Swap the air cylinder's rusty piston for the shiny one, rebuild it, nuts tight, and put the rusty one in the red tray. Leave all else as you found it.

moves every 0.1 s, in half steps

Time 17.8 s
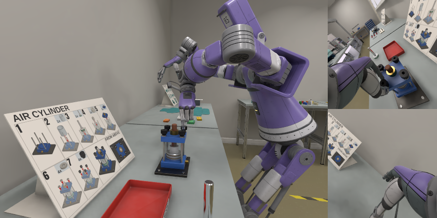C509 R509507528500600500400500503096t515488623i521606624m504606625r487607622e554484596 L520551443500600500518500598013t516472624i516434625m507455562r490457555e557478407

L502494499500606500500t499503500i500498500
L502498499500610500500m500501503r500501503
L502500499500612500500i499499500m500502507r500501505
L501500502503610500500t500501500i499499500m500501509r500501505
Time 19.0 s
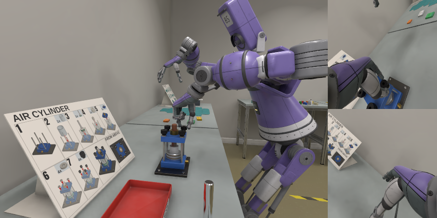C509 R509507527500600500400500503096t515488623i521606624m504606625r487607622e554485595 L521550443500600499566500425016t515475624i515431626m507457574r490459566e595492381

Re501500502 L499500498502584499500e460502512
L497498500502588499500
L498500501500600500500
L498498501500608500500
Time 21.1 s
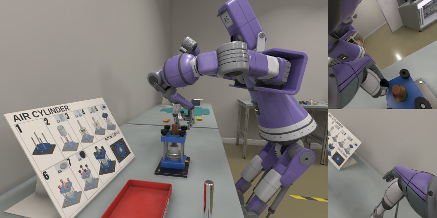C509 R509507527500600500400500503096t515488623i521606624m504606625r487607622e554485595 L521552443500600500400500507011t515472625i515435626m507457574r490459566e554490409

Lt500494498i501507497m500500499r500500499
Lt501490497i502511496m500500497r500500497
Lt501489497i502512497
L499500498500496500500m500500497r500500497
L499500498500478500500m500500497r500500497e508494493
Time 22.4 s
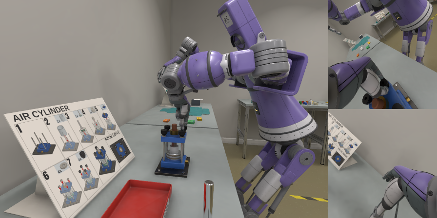C509 R509507528500600500400500503096t515488623i521606624m504606625r487607622e554485595 L520552443500600499475499403010t515471624i515436626m507456564r490458557e575491389

L502500499500390500500
L500500500501400502500e577504464
L500500500501408502500
L503500500501416502500
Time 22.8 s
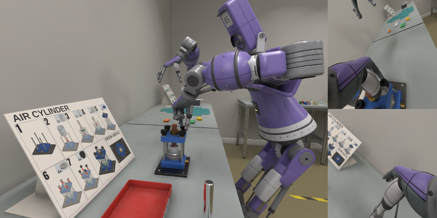C509 R509507528500600500400500503096t515488623i521606624m504606625r487607622e554485595 L520552442501600499550499413010t515471624i515436626m507455563r490458556e591493382

L503500500501420502500
L501500502501420502500
L501500502498420501500
L501500502498416501500
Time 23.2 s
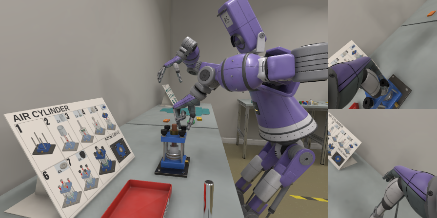C509 R509507527500600500400500503096t515488623i521606624m504606625r487607622e554485595 L521552442500600500591500458010t515471624i515436626m507455563r490458556e596494380

L501500502500412500500
L501500502500404500500e435478523
L498500501497394500500
L498500501497390500500
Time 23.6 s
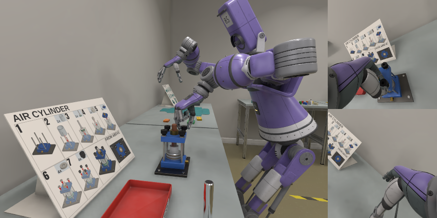C509 R509507527500600500400500503096t515488623i521606624m504606625r487607622e554485595 L521552442500600501596500528010t515471624i515436626m507455563r490458556e583490385

L500500503497388500500e389480568
L498500501497388500500
L500500503499388498500e413486574
L500500503497390497500e429466573
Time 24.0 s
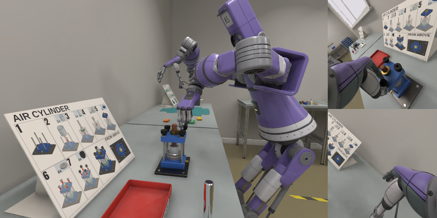C509 R509507527500600500400500503096t515488623i521606624m504606625r487607622e554485595 L520552442499600501542499591010t514471624i515437626m507455563r490458556e563487399

L501498502497392497500t504489498r499499500e443454571
Re501498502 L500498503499414498500e464460556
L498500501499438498500
L498498501499468498500e489494518
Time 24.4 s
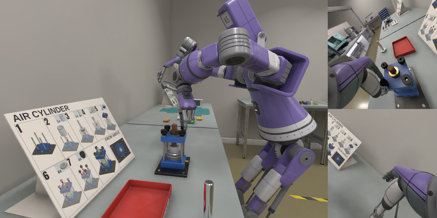C509 R509507528500600500400500503096t515488623i521606624m504606625r487607622e554484595 L521552443500600500478500598010t515470624i515436626m507455563r489457556e555480410

L498500501499490498500
hold
hold
L498500501500502500500t501495499i501506499
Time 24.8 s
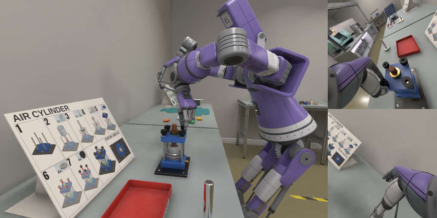C509 R509507528500600500400500503096t515488623i521606624m504606625r487607622e554485595 L521552443500600500474500597010t515470624i515436626m507455563r489457556e554480411

L498500501500508500500t500501500i500501500
L500498500500524500500i500499500
L500496500500544500500t500502500i500499500
L500494500499572498500t500502500i500498500e524486473
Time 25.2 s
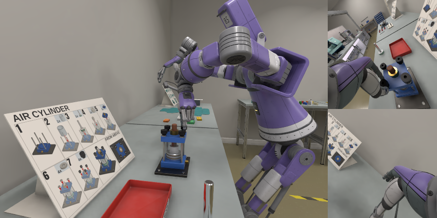C509 R509507528500600500400500503096t515488623i521606624m504606625r487607622e554485595 L520551443499600500499500600013t515472624i515434626m507455563r489457556e555479409

L500492500499598498500t500503500i500497500
L500494500502608499500i500497499m500501503r500501502e558496441
L502500499502612499500t500502500m500500506r500501505
L502500499501610502500m500501507r500501505
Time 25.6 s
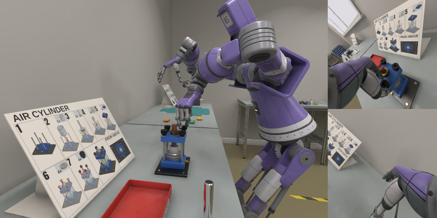C509 R509507528500600500400500503096t515488623i521606624m504606625r487607622e554485595 L520550443501600500565500576016t515475624i515431625m507456566r489458558e567479397

L501500502501610502500m499500506r501501505e603554417
L500500500500608500500m499500502r501501504
L500500497500608500500m500500502r500502504
L500500497503600500500m500500502
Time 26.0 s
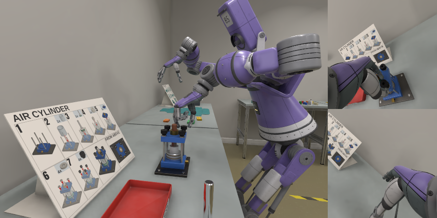C509 R509507527500600500400500503096t515488623i521606624m504606625r487607622e554484596 L521550443501600499600499495017t515475624i515431625m506457572r490460565e588489383

L500500497503590500500
L499500498503584500500m500500502
L497500500503580500500
L497500500503580500500
